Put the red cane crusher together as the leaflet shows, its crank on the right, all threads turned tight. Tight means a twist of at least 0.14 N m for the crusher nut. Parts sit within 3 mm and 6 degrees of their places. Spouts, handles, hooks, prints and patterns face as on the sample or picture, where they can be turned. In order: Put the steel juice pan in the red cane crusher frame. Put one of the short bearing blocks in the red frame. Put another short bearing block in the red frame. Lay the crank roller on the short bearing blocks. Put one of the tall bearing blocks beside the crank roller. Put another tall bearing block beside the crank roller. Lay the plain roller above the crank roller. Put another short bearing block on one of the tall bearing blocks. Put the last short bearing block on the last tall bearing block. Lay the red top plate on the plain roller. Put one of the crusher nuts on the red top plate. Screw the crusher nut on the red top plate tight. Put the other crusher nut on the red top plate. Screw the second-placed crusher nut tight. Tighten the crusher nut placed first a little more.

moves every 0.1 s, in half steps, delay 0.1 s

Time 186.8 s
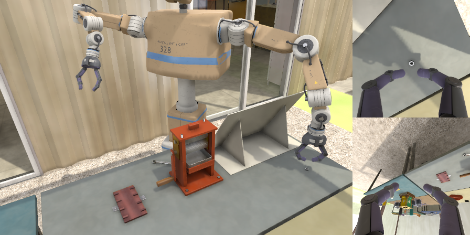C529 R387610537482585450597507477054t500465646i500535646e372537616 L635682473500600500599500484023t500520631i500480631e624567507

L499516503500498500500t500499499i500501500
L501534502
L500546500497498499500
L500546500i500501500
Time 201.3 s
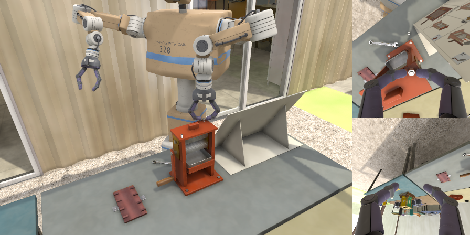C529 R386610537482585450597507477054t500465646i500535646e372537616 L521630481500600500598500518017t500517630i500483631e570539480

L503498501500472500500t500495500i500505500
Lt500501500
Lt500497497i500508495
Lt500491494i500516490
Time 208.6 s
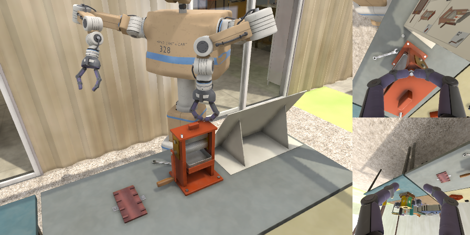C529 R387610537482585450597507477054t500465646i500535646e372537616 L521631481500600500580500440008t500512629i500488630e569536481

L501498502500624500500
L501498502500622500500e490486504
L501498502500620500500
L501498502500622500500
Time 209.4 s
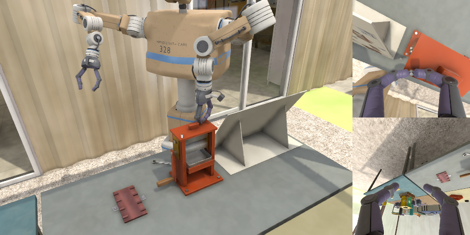C529 R387610537482585450597507477054t500465646i500535646e372537616 L521631481501600500426500433008t500512629i500488630e567532482

L501498502500622500500
L501498502500622500500
L501498502500622500500e501506497
L501498502500624500500
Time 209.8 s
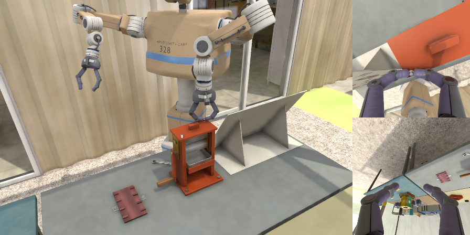C529 R387610537482585450597507477054t500465646i500535646e372537616 L521631481501600500401501513007t500512629i500488630e567531482

L501498502500624500500
L501498502500622500500e500502500
L501498502500624500500
L501498502500624500500
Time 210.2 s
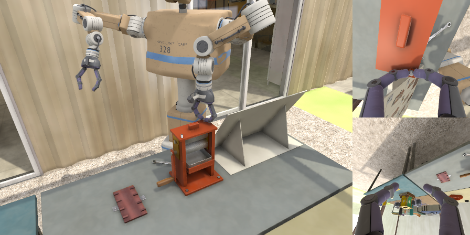C529 R387610537482585450597507477054t500465646i500535646e372537616 L521631481500600499447501585007t500512629i500488630e567532482

L501498502500616500500
L501498502500576500500
hold
hold
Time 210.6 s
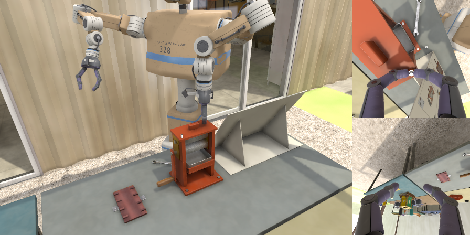C529 R387610537482585450597507477054t500465646i500535646e372537616 L521631481500600499510501600007t500512629i500488630e567530482

L501498502500500500500
hold
Lt500491495i500516490
Lt500497498i500506497
L501496502500492500500t500501500i500499500
L501496502500452500500t500503500i500497500
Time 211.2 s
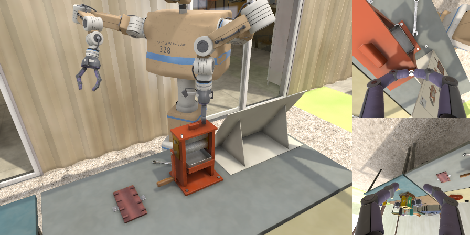C529 R387610537482585450597507477054t500465646i500535646e372537616 L521631481500600499508501600009t500513629i500488630e567530482

L504496502500406500500t500504500i500496500
L504498502500384500500
L504498502500380500500
L503498501500378500500i500499500
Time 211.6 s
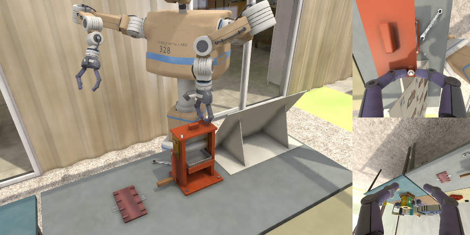C529 R387610537482585450597507477054t500465646i500535646e372537616 L521630481500600500439500579016t500517629i500484631e568533481

L503498501498376501500e502510496
L501498502498378501500
L502498503500380500500
L504498502500378500500t500500501
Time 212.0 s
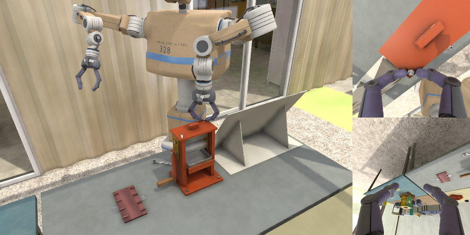C529 R387610537482585450597507477054t500465646i500535646e372537616 L521630481500600500400500503017t500517629i500484631e569536480

L503498501500378500500e501508497
L503498501498376501500
L501498502498380501500
L502498503500380500500
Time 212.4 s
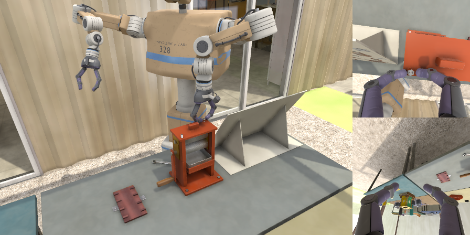C529 R387610537482585450597507477054t500465646i500535646e372537616 L521630481500600499434500425017t500517630i500484631e570538480

L502498503501380502500
L503498501500376500500e496496500
L503498501500376500500e492488503
L503498501500376500500
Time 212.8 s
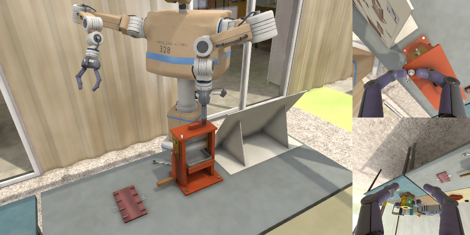C529 R387610537482585450597507477054t500465646i500535646e372537616 L521630481500600500514500401017t500517630i500484631e570538480

L502498503498378501500
L504498502498376501500e494496501
L503498501501378502500
L501498502501378502500e500498500
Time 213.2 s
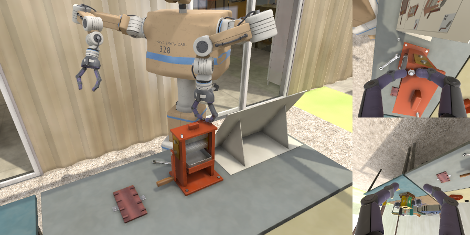C529 R387610537482585450597507477054t500465646i500535646e372537616 L521630481500600499585499448017t500517630i500484631e570538480

L501500502500378500500
L503498501500378500500
L504498502500386500500t500495500i500505500e498494501
L504498502498428501500
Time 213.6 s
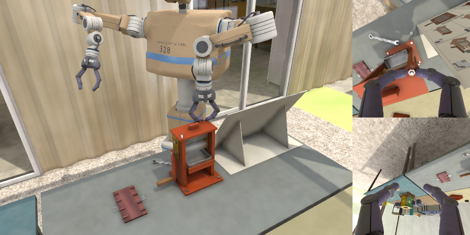C529 R387610537482585450597507477054t500465646i500535646e372537616 L521631481500600500595500531015t500516630i500485631e570539480

L501498502498472501500t500495500i500505500
L501498502t500501499i500501499
Lt500496496i500508495
Lt500490493i500516490
L501498502500508500500t500487492i500520487
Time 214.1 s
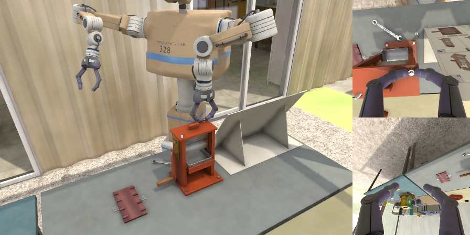C529 R387610537482585450597507477054t500465646i500535646e372537616 L521631481500600499591500542008t500513629i500488630e570538480

L502498503500548500500
L504498502500594500500t500487492i500520487e495488503
L504498502500618500500
L503498501500620500500
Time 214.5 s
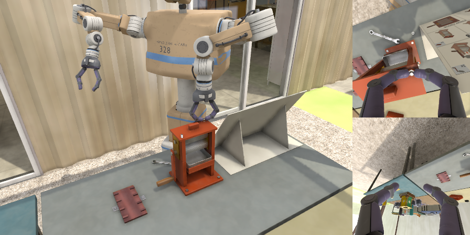C529 R387610537482585450597507477054t500465646i500535646e372537616 L521631481500600499600500499008t500513629i500489630e569536480

L503498501499620498500
L503498501499620498500e486488504
L503498501500622500500
L503498501500622500500
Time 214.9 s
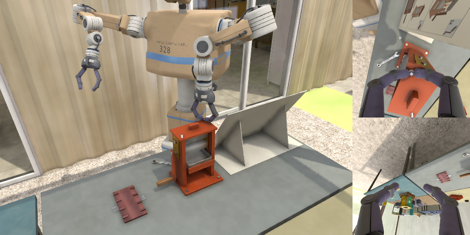C529 R387610537482585450597507477054t500465646i500535646e372537616 L521631481500600499564499424007t500512629i500489630e569534481

L503498501500624500500e489486505
L501498502499624498500
L501498502499624498500
L501498502500624500500e497502499
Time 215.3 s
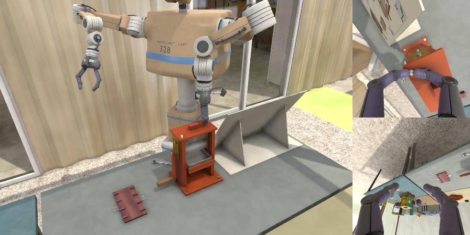C529 R387610537482585450597507477054t500465646i500535646e372537616 L521631481500600499483500401007t500512629i500488630e567531482

L501498502500624500500
L501498502500624500500
L501498502500620500500
L501498502500622500500e501508497
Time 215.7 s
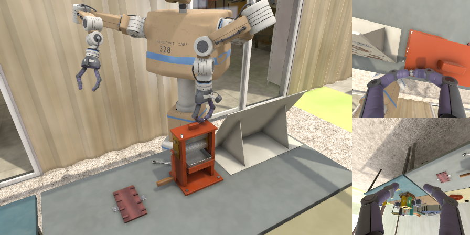C529 R387610537482585450597507477054t500465646i500535646e372537616 L521631481500600500413500451007t500512629i500488630e567531482

L501498502500622500500
L501498502500620500500
L501498502500622500500
L501498502500620500500e499506498
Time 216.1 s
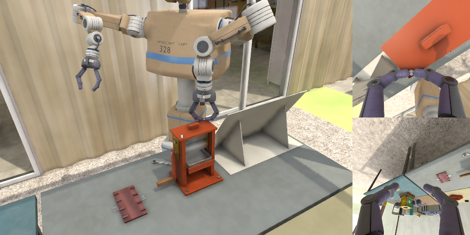C529 R387610537482585450597507477054t500465646i500535646e372537616 L521631481500600500406500535007t500512629i500488630e567531482

L501498502500622500500
L501498502500622500500
L501498502500622500500
L501498502500616500500
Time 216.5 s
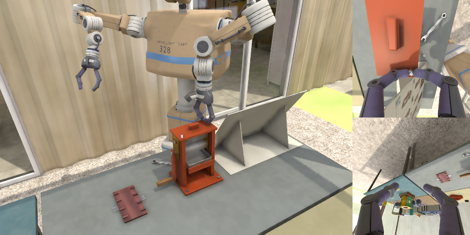C529 R387610537482585450597507477054t500465646i500535646e372537616 L521631481500600500467500594007t500512629i500488630e567531482

L501498502500574500500
L501498502500530500500
hold
hold
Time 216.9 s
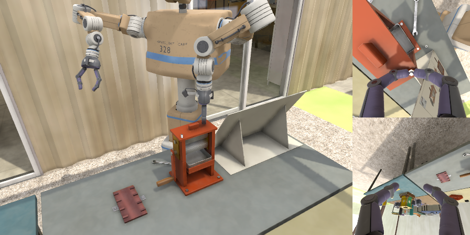C529 R387610537482585450597507477054t500465646i500535646e372537616 L521631481500600500511500599007t500512630i500488630e567530482

Lt500490494i500516490
L501496502500492500500t500497498i500506497
L501496502500452500500t500501500i500499500e496500500
L501496502500406500500t500503500i500497500
L502498503500382500500t500504500i500496500
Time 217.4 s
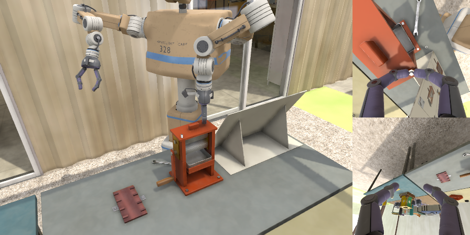C529 R387610537482585450597507477054t500465646i500535646e372537616 L521631481500600500488500599010t500514630i500487631e567530482

L504498502500378500500
L504498502498378501500
L503498501498378501500i500499500e501510497
L503498501500378500500
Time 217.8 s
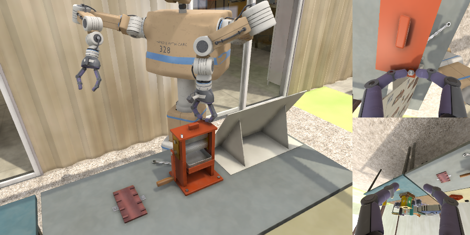C529 R387610537482585450597507477054t500465646i500535646e372537616 L521631481500600500416500555016t500517630i500484631e568533481

L503498501500378500500
L502498503498378501500
L502498503498380501500e502510496
L501498502500380500500
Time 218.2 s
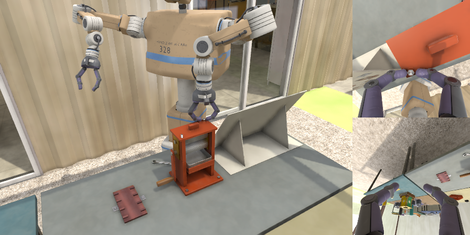C529 R386610537482585450597507477054t500465646i500535646e372537616 L521631481500600499405500470017t500517630i500484631e569536480

L503498501500380500500
L504498502500376500500
L504498502498380501500e499508498
L503498501499378503500
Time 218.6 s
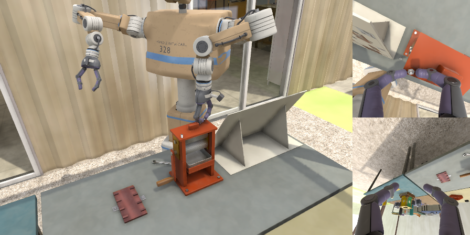C529 R386610537482585450597507477054t500465646i500535646e372537616 L521631481501600500461500408017t500517630i500484631e570538480

L501498502501378502500
L501498502501376502500e496496500
L501498502500380500500
L504498502500378500500e496498500
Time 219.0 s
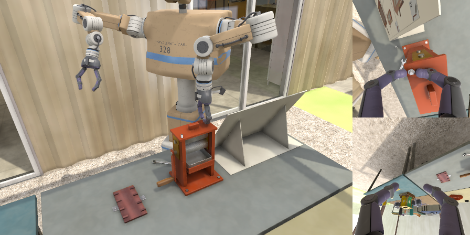C529 R387610537482585450597507477054t500465646i500535646e372537616 L521631481500600499545500411017t500517630i500484631e570538480

L504500502500378500500
L503498501500378500500e496500500
L503498501500378500500e498492501
L501498502498378501500
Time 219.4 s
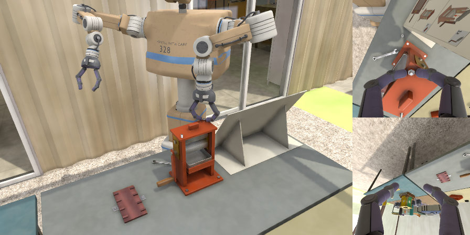C529 R387610537482585450597507477054t500465646i500535646e372537616 L521631481501600500597499477017t500517630i500484631e569538480

L502498503498386501500t500495500i500505500
L504498502501426502500
L503498501501470502500i500505500
Lt500501500i500501500
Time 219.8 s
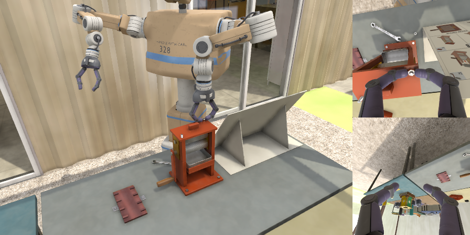C529 R387610537482585450597507477054t500465646i500535646e372537616 L521631481500600500591500542010t500514630i500487631e570540479

Lt500494496i500511493
Lt500487491i500521485
L502498503500508500500t500482487i500527478
L502498503500548500500i500526479e492490503
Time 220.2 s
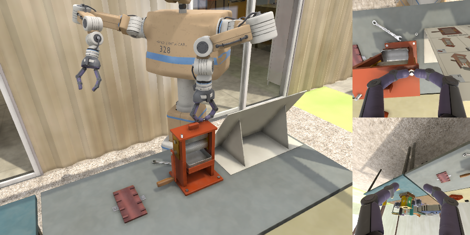C529 R386610537482585450597507477054t500465646i500535646e372537616 L521631481500600500591500541008t500513629i500489630e570540479

L504498502500594500500t500481487i500527479
L503498501500618500500
L503498501500620500500i500528479
L501498502500622500500i500528478e490488504
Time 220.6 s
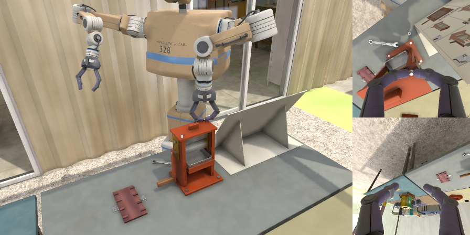C529 R387610537482585450597507477054t500465646i500535646e372537616 L521631481500600500597500478007t500512629i500488630e570538480

L501498502500622500500
L501498502500622500500
L501498502500622500500e492488503
L501498502500622500500
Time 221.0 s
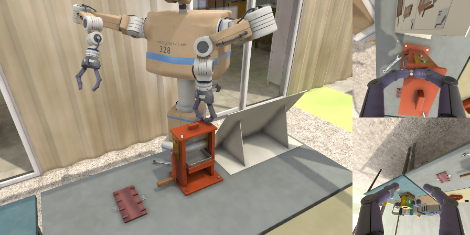C529 R387610537482585450597507477054t500465646i500535646e372537616 L521631481500600500545500411007t500512629i500488630e569535481

L501498502498622501500
L501498502498620501500e492486505
L501498502499622498500
L501498502499622498500
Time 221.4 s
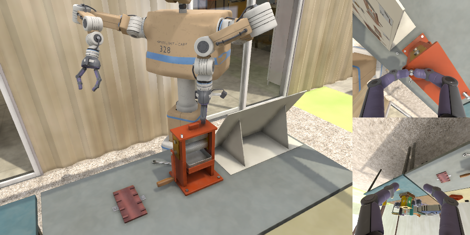C529 R387610537482585450597507477054t500465646i500535646e372537616 L521631481500600500461500408007t500512630i500488630e567532482

L501498502500622500500
L501498502500624500500e499504498
L501498502500624500500
L501498502500622500500
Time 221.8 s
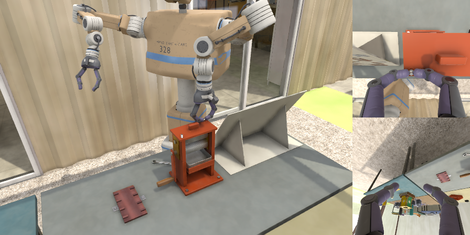C529 R387610537482585450597507477054t500465646i500535646e372537616 L521631481500600500404500471007t500512630i500488630e567532482

L501498502500622500500e499504498
L501498502500622500500
L501498502500622500500
L501498502500624500500
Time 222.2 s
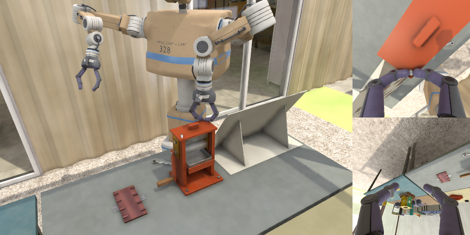C529 R387610537482585450597507477054t500465646i500535646e372537616 L521631481500600500416501555007t500512630i500488630e567531482

L501498502500622500500
L501498502500620500500
L501498502500616500500
L501498502500572500500
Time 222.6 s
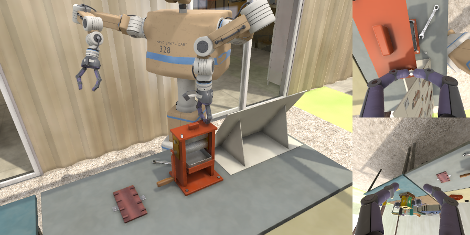C529 R387610537482585450597507477054t500465646i500535646e372537616 L521631481500600499488501599007t500512630i500488630e566530482

L501498502500530500500
hold
hold
Lt500486490i500523484
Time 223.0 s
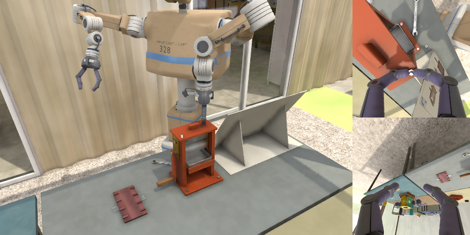C529 R387610537482585450597507477054t500465646i500535646e372537616 L521631481500600499510501599007t500512630i500488631e566530483

Lt500495497i500509496
Lt500501500i500499500
Lt500503500i500497500
Lt500505500i500495500
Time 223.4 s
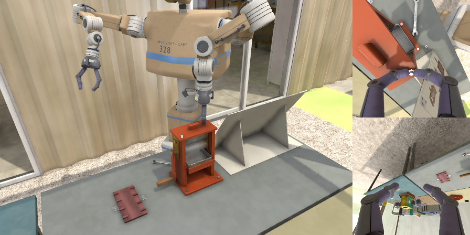C529 R387610537482585450597507477054t500465646i500535646e372537616 L521631481500600499510501599009t500513630i500488631e566529483

Lt500506500i500494500
Lt500504500
Li500498500
L504496502
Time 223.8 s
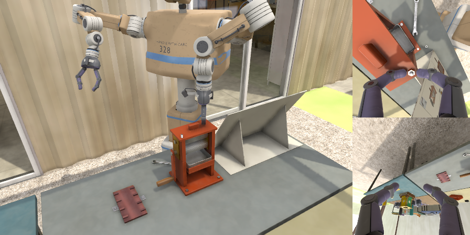C529 R386610537482585450597507477054t500465646i500535646e372537616 L521631481500600499510501599021t500519630i500482631e566530483

L504492502
L502486503
L498476508497498499500
L490468518494494499500t500501501i500499500e484474512
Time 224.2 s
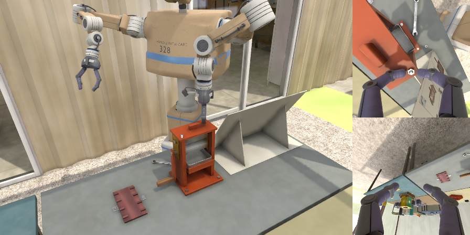C529 R387610537482585450597507477054t500465646i500535646e372537616 L521629481500600499510501600021t500519630i500482631e567528483

L476468541490486499500e463468516
L464476563486480500500
L459504578485472502500
L460536584489466505500
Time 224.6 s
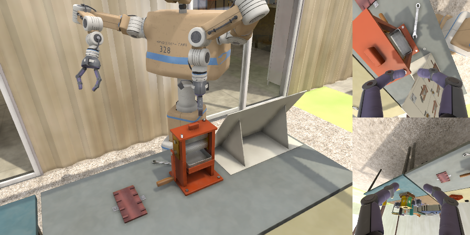C529 R387610537482585450597507477054t500465646i500535646e372537616 L515624490501600491499509600023t500520631i500481631e555523487

L472572579496464509500
L485596566504466514500
L499612548508466516500
L513616528508466514500
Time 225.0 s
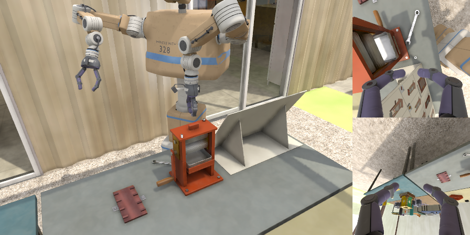C529 R386610537482585450597507477054t500465646i500535646e372537615 L509641505497599489474510596023t500520631i500481631e541538484

L524618508509464506500e521626473
L535620495510464501500e552636474
L540614485510466496500e560622486
L540606482508468495500e558608499
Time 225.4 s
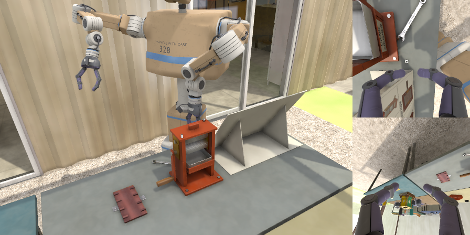C529 R386610537482585450597507477054t500465646i500535646e372537616 L514666507496600495450502587023t500520631i500481631e548565480

L534584486507476496500e545580505
L524556490505484497500
L513528494502490499500
hold
